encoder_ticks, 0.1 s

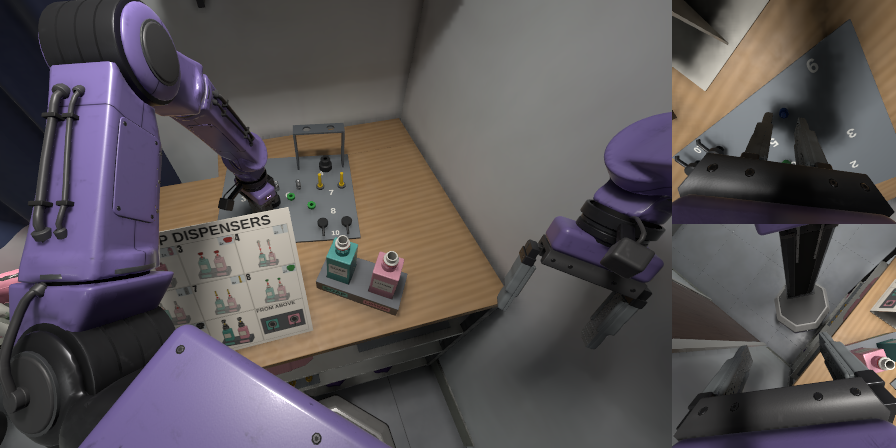R joints 162 -4 14 109 35 -96 41, 362 -145 312, -48 0 -88, 0 100 0, 94. L joints 130 24 -13 98 -1 -33 -24, 461 432 64, -1 0 -100, 25 97 0, 32. Torso joints 773. Base. Head 28 54. Camera 115 35 699, 52 27 -81, 46 -89 0
3891,2006,2209,3287,2451,950,2520,94,3525,2318,1898,3165,2039,1670,1771,32,773,0,0,2048,2362,2662

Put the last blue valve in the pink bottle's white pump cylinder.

3891,2005,2209,3287,2452,950,2521,94,3519,2318,1899,3164,2035,1682,1768,32,773,0,0,2048,2362,2662
